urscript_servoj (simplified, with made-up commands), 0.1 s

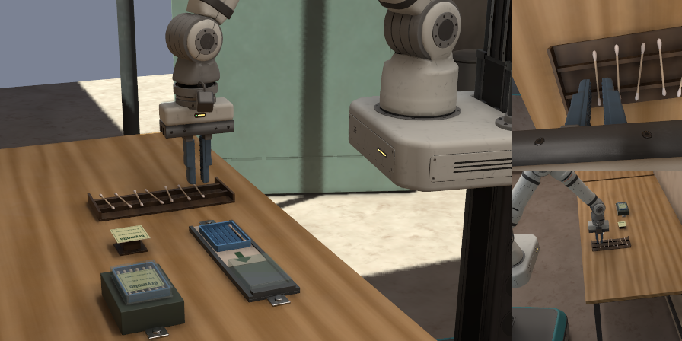R joints -23 34 111 0 35 -73, 517 193 38, 0 0 -100, 99 11 0, 12. Torso joints 484. Camera 701 1487 487, -20 -93 -32, -98 21 0
servoj([-0.3998, 0.5958, 1.9407, -0.0031, 0.6095, -1.2745])
rq_move(228)
set_torso([0.484])

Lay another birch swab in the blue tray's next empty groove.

servoj([-0.4008, 0.6101, 1.9373, -0.0040, 0.5986, -1.2726])
